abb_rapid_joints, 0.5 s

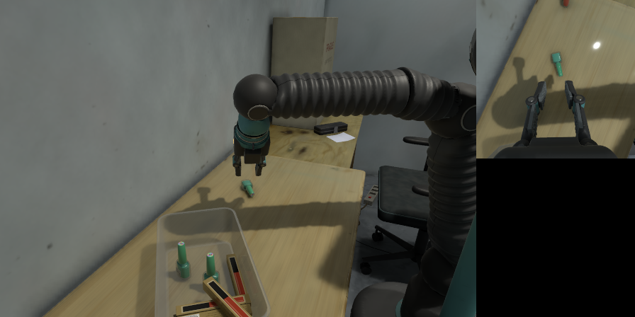R joints -75 9 82 -32 91 94, 307 433 101, 51 -17 -85, -33 -94 -1, 34. Torso joints 138. Camera -311 704 424, 85 -34 -40, -37 -93 0
MoveAbsJ [-74.7,9.1,81.6,-32.2,91.2,94.0], vmax, fine, tool0;
g_MoveTo 34.1;
Set_torso [138.2];

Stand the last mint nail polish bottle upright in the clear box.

MoveAbsJ [-77.2,3.1,99.9,-49.3,78.1,97.2], vmax, fine, tool0;
